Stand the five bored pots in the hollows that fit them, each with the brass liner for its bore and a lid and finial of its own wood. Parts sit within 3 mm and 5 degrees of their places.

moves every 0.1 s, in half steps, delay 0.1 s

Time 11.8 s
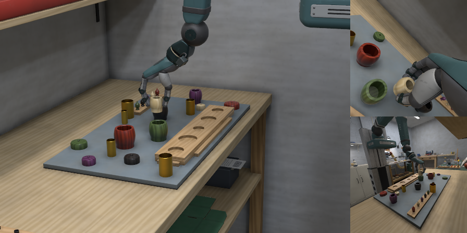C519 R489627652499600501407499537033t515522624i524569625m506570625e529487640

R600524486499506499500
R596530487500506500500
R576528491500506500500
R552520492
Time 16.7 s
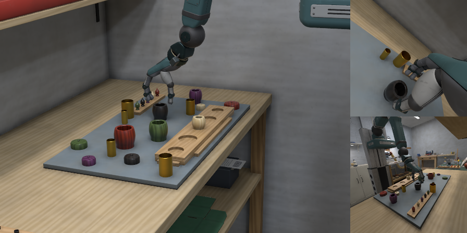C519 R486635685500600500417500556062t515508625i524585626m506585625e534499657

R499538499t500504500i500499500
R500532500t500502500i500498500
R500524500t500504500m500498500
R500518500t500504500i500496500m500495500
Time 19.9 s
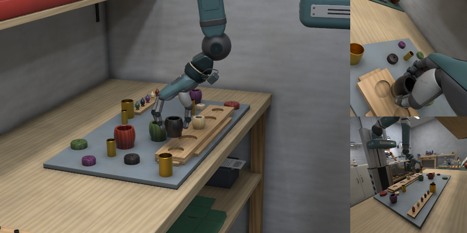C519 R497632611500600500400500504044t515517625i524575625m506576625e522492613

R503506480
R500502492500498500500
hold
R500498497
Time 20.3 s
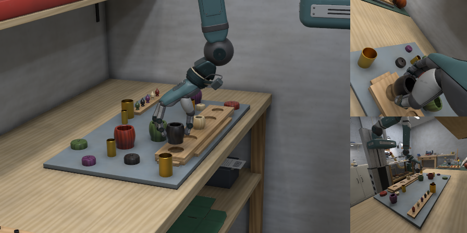C519 R497633608500600500400500501044t515517625i524575625m506576625e522493611

hold
hold
hold
R501512501
R501524501
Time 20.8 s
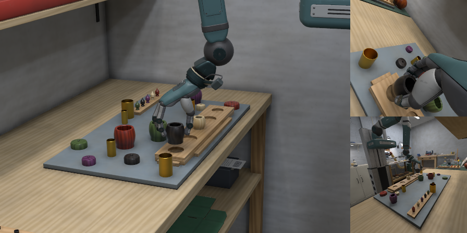C519 R497633607500600500400500501044t515517625i524575625m506576625e522493611

R501526501
R500518500
R500516500
R500516500
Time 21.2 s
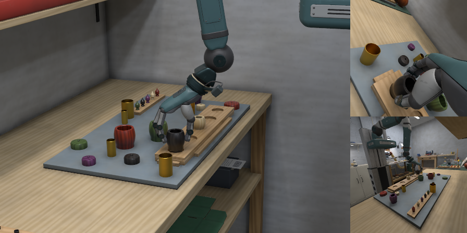C519 R497638607500600500400500501044t515517625i524575625m506576625e521497611

hold
hold
hold
R500506500t501505499i500498500m500497499
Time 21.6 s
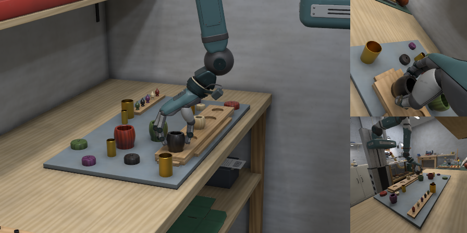C519 R498640608500600500400500501043t514517625i524575625m506576625e520499611

R500508500t501500500i500499500m500499500
Rt500498500i500502500m500502500
Rt500496500i500505500m500505500
Rt500494500i500508500m500508500
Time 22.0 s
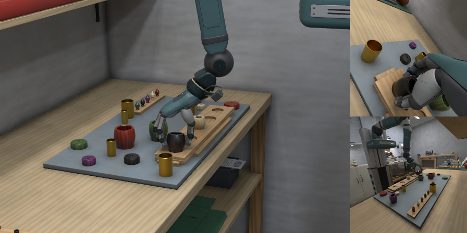C519 R497641608500600500400500501047t514515625i524576625m506577626e520500611

hold
Rt501498500m500503500
hold
hold
R500490500
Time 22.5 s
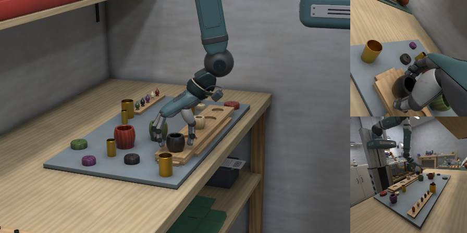C519 R498641607500600500400500501058t515510625i524583625m506584625e520500611

R500478500
R500464500
R497460503t500495500i500506500m500505500
R479462513500504500500t500493500i500507500m500507500
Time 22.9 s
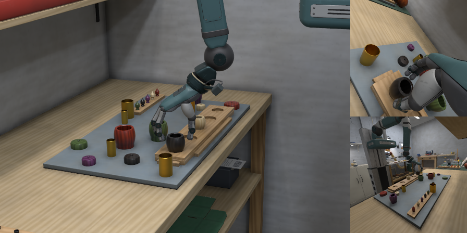C519 R497635608500600500400500501060t515509625i524584625m506585626e521494611

R457468527500506500500i500506500
R435474540500510500500
R421482549500510500500
R414494553500512500500
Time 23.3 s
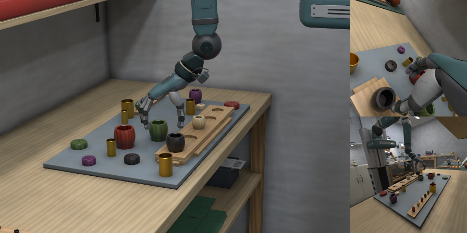C519 R488630613500600500400500506072t515503625i524590625m506590625e523489614

R414506553500510500500
R417514553500510500500
R421516549500508500500
R437514542500506500500
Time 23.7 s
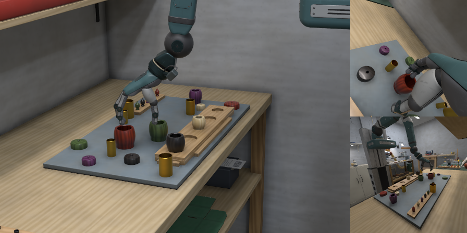C519 R468631625501600500401501514072t515503625i524590625m506590625e522494621

R458512529501504501500
R478506517
R489502509
R496500504
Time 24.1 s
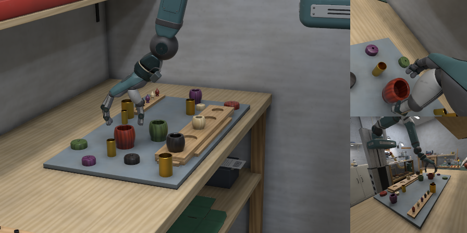C519 R462633629500600500401500516072t515503625i524590625m506590625e521498623

hold
hold
R500500500
R500504500
R500518500
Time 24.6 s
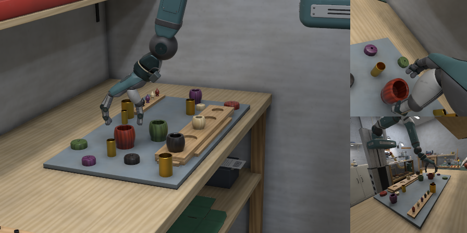C519 R462633629500600500401500516072t515503625i524590625m506590625e521498623

R500534500
R500540500t500504500i500498500m500498500
R499538499t500503500m500497500
R500530500t500503500i500498500m500498500
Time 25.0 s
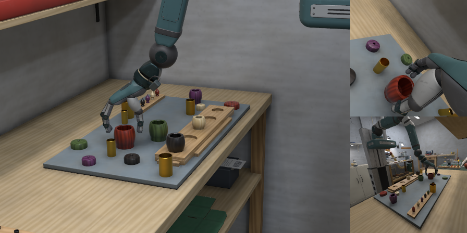C519 R462641629500600500401500516068t515506625i524589625m506589625e520505623

R500522500t500504500i500496500m500496500
R500512500t500504500i500495500m500495500
R500504500t500504500i500495500m500495500
Rt500504500i500495500m500495500
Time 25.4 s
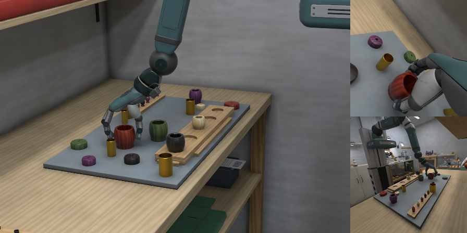C519 R462644629500600500401500516061t515509625i524584625m506584626e520508623

Rt500504500i500495500m500495500
R500500500t500499500i500495500m500495500
Rt500502500i500499500m500499500
Rt500507500i500499500m500499499
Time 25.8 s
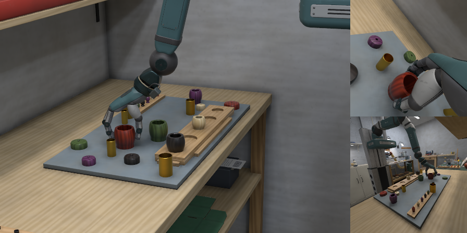C519 R462644629500600500401500516056t515509625i524580626m506580626e520508624

Rt501513499i500498500m500497499
Ri499496500
R500492500i499494499m500494499
R503482500t500510499i499493499m500493499
R517462500
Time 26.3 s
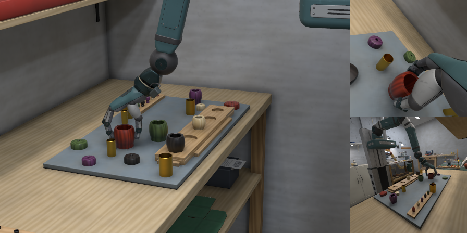C519 R462643629500600500401500516054t515512624i524581625m506581625e520508623

R534446500500502500500t500511499i500494500m500494499
R548430499
R557428499
R568446499500502500500
